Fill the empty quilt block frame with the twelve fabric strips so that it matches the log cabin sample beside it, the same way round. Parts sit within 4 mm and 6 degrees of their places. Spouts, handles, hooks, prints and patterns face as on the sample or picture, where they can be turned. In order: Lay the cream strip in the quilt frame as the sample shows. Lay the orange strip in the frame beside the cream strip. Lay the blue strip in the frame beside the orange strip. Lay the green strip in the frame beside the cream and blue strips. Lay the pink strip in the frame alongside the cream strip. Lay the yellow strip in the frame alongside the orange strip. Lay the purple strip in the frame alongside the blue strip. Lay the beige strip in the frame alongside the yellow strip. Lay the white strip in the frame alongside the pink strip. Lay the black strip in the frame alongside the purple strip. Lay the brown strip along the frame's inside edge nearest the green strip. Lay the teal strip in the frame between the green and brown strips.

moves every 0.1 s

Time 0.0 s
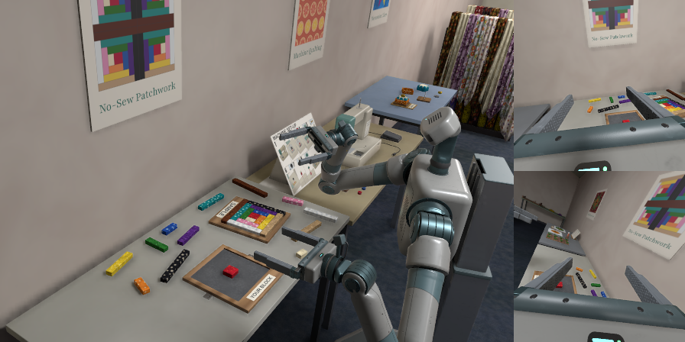C527 R542675642413507452452467581128e604744715 L520691519420507559559495581128e615758462

R502499501 L501499501
R502497501 L502497501
R502492501e501493500 L502491501e499492500
R501483501e501486500 L502483501e499484500
R501474501e500476499 L501473501e499475499
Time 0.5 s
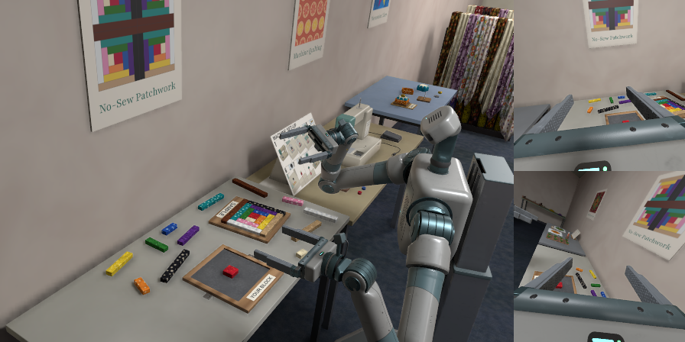C527 R542673643413507452452467581128e603742715 L520689519420507559559495581128e615756462

R502467501e497469500 L502466501e497468498
R502465500e497467500 L501465500e497467498
R502466500e498467500 L501466500e497467498
R501469500e500470500 L501469500e499470500
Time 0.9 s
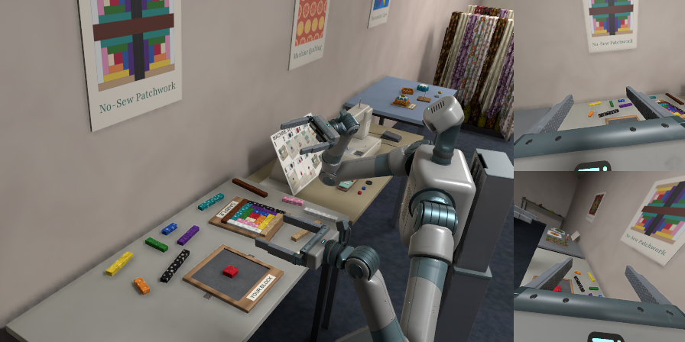C527 R542663642413507452452467581128e602732715 L520678519420507559559495581128e614746461

R501469501e500471500 L502469501e499470500
R501471501e501473500 L502470501e500472501
R502470501e501473500 L502470501e499471500
R502471501e501474500 L502471501e500472500
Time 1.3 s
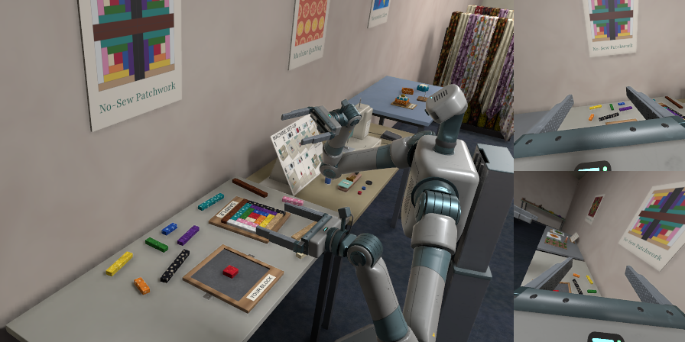C527 R542654642413507452452467581128e602723715 L520669519420507559559495581128e614737461

R502472501e501474500 L501471501e500472500
R502476501e504478499 L501475501e502475502
R502483501e506485499 L501482501e503482504
hold
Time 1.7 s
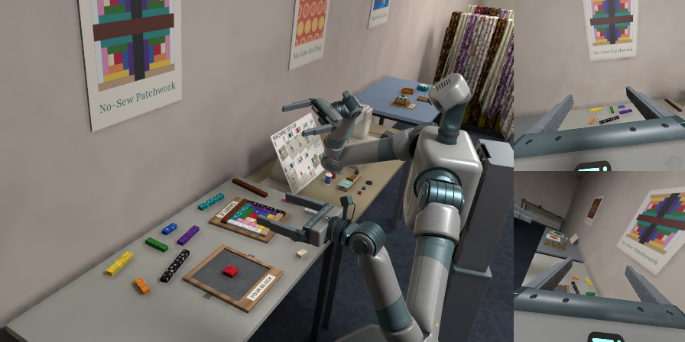C527 R542646642413507452452467581128e603715715 L520661519420507559559495581128e615728461

hold
hold
hold
B501500499
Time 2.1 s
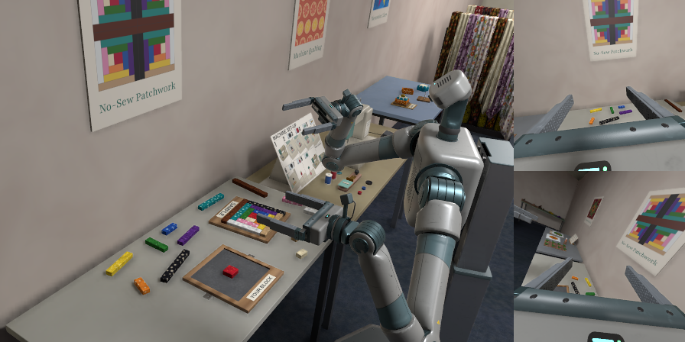C527 R542645642413507452452467581128e604715715 L520661519420507559559495581128e615728462

B508500491
L502498501 B520501476
B534501460
R495502504 B545501448
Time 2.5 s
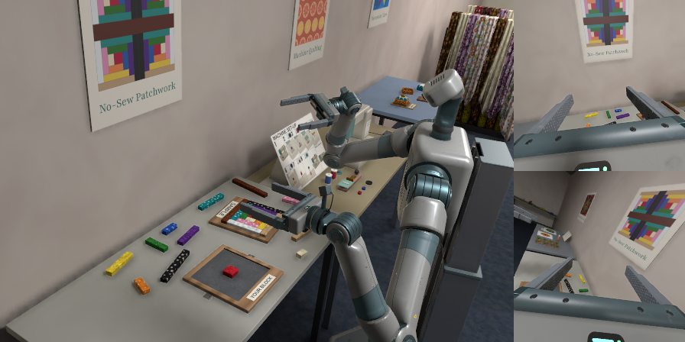C527 R538645655409507459459466585128e605715721 L506660534425507566565495575128e600728468

B550501442
B549501443
B542501450
B531501463
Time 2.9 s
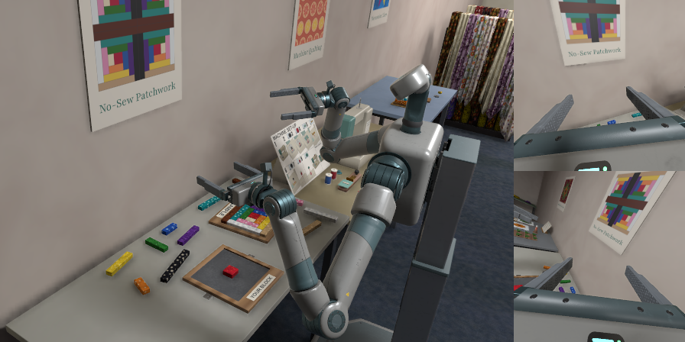C527 R529646682404508474473467590128e607715736 L478661568436507576576495564128e561728487

B516500479
hold
hold
hold
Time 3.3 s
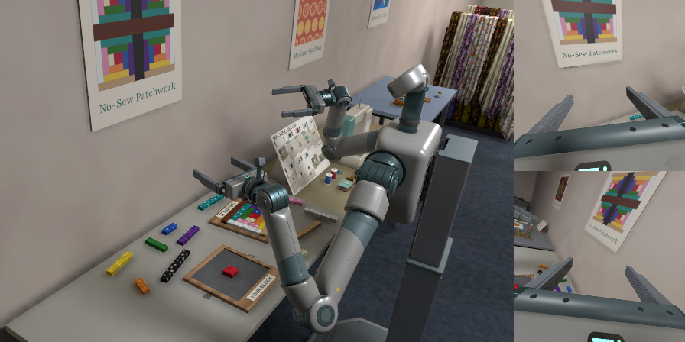C527 R531645685403507476475466591128e608714740 L477660572438507578578495563128e554728492

hold
hold
hold
hold
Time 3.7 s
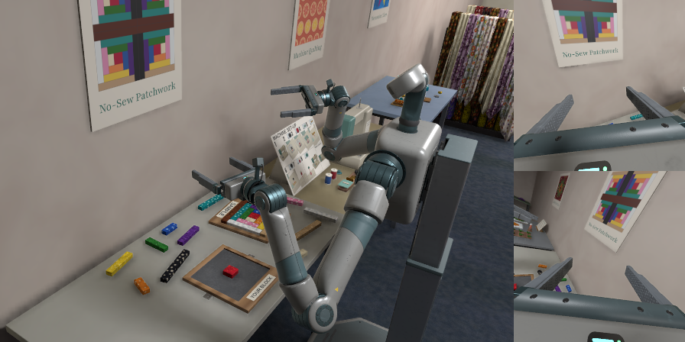C527 R529645685403507476475467591128e608715740 L476661572438507578578495563128e554728492

hold
hold
hold
hold
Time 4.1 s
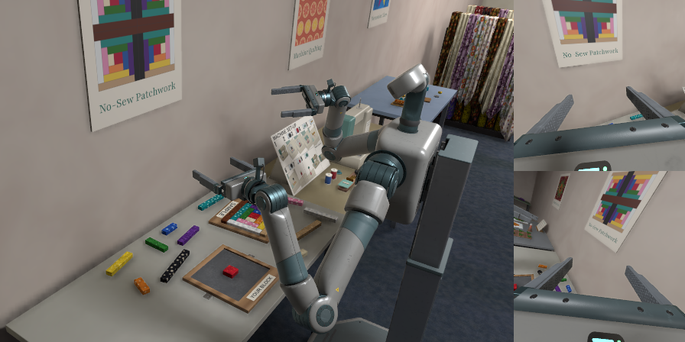C527 R530645685403507476475467591128e608714740 L476661572438507578578495563128e554728492

R503502497500497499460
R505505492500494497460
R506509486501490495460
R507513481501487493468
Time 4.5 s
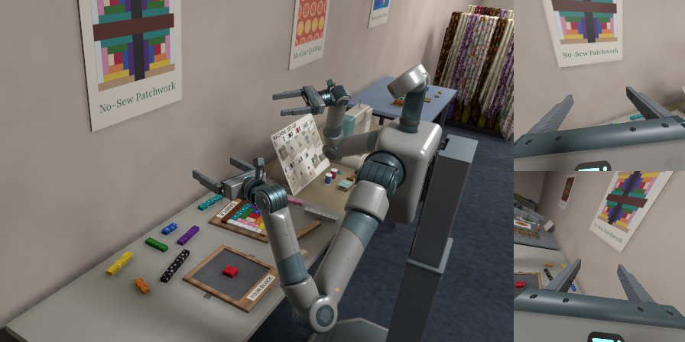C527 R531647682405511470468467589088e609714740 L476661572438507578578495563128e554728492

R508518476502483491500
R510522471503480490500
R513525468503477489500
R515527467504477489500
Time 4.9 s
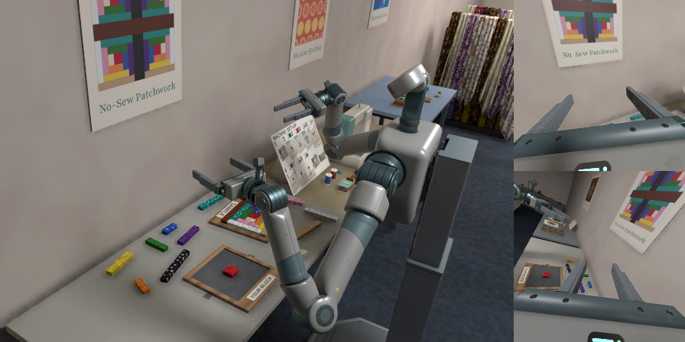C527 R533653675414520454449469580060e610713742 L476661572438507578578495563128e554728492

R516528466505476489500
R516528467505476489500
R516529467506476490500
R516530468507476490500
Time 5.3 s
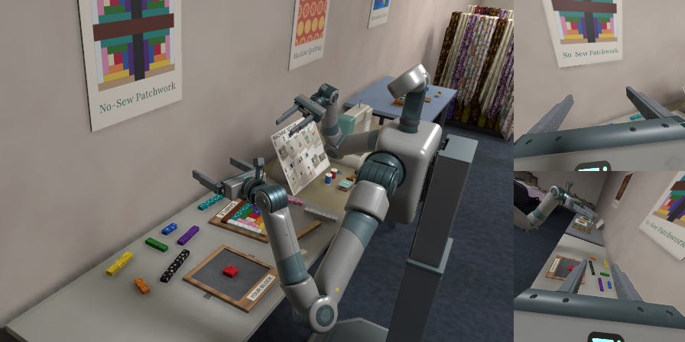C527 R537662664431533435427472563060e610713743 L476661572438507578578495563128e554728492

R516531468507476491500
R516532469508476491500
R517533470508477491500
R517533470509477492500e481500486
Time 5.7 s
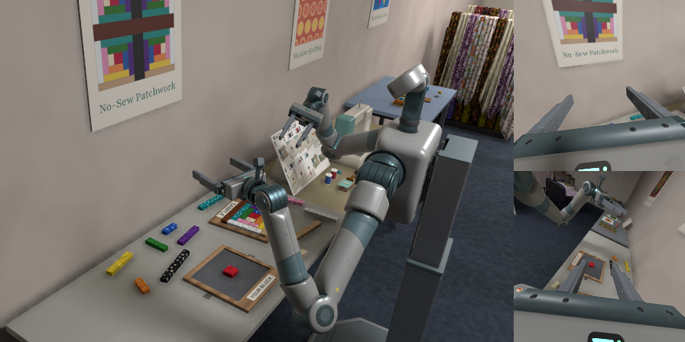C527 R542673654454544423411476539060e607713740 L476661572438507578578495563128e554728492

R517534471510477492500e479501484
R517535471510476493500
R517536472511476494500
R516538472511477494500
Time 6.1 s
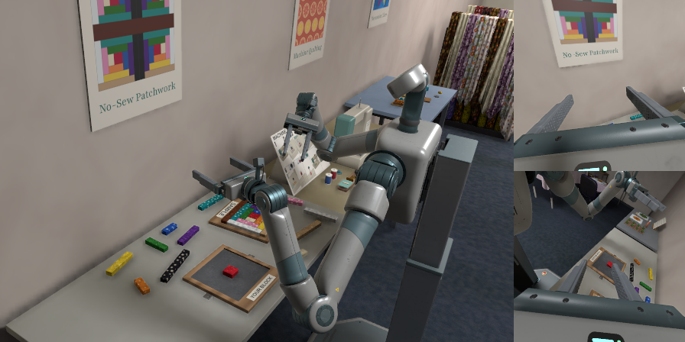C527 R548685644481557420402481509060e600713735 L476661572438507578578495563128e554728492

R516539473511477495500
R516540473511477495500
R516541474512477496500
R516542473512476497500e478496481
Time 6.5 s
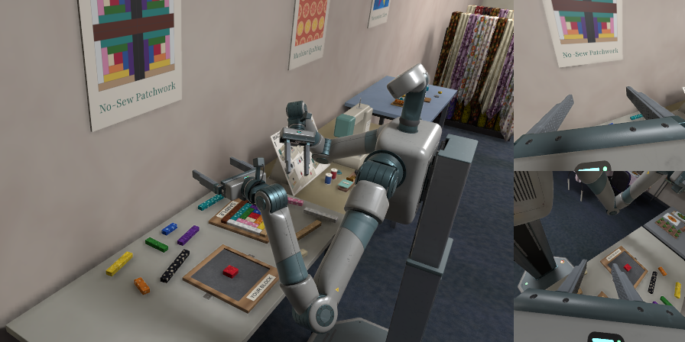C527 R552697636501566425402485486060e593713728 L476661572438507578578495563128e554728492

R516545474512476498500e479491485
R516547474512476498500e479485489
R515550475512477499500e479485488
R514553475512477500500e479492481
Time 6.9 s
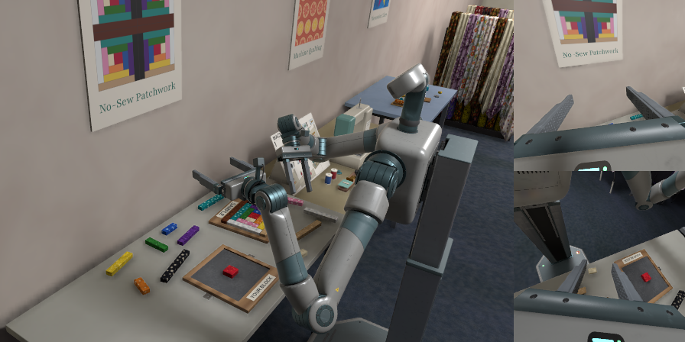C527 R557714627523576439410492456060e587710724 L476661572438507578578495563128e554728492

R514558474512478501500e479494478
R514563474512478501500e479497475
R513567476511480502500e484503474
R511569478509483502500
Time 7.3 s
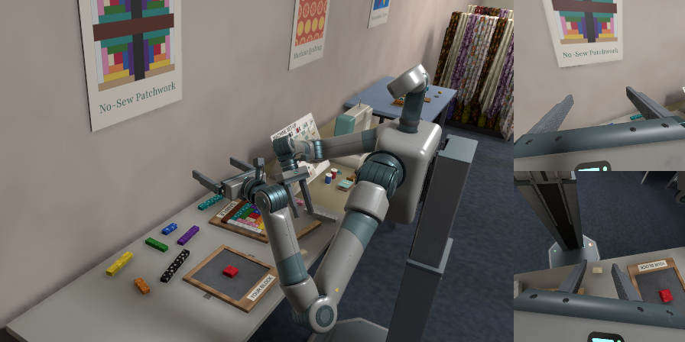C527 R560731620534582454422497438060e581709716 L476661572438507578578495563128e554728492

R509568482506487502500
R507565486504491502500
R506557490
R504547494
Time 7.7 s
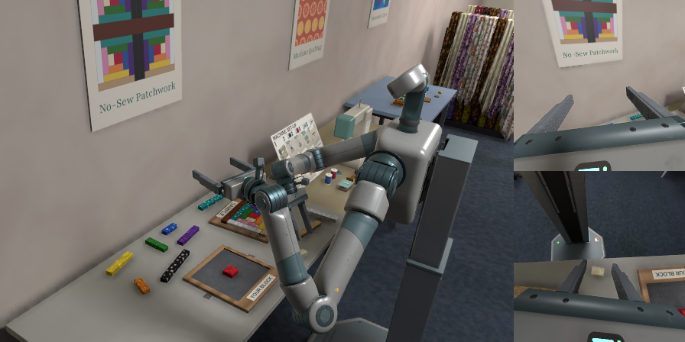C527 R563754614538585463430500428060e581716709 L476661572438507578578495563128e554727492

R503536497
R502526499
R501517500
R500511500
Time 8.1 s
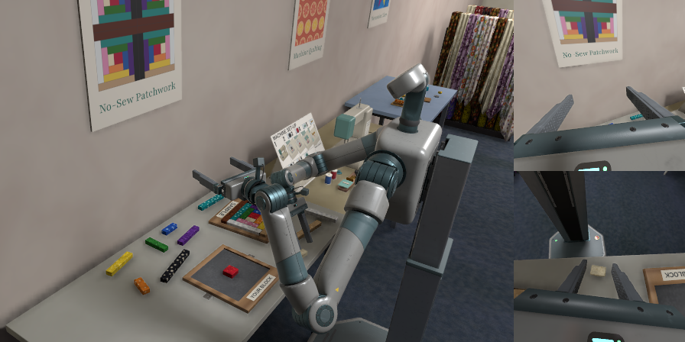C527 R563762614538585463430500428060e584720708 L476661572438507578578495563128e554727492

hold
hold
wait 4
R502499501
R503498501
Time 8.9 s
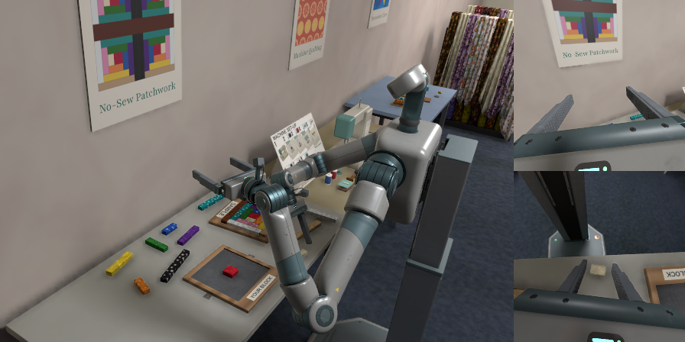C527 R563764614537585463430500428060e584721708 L476661572438507578578495563128e554728492

hold
hold
hold
hold
R502505500501500500500
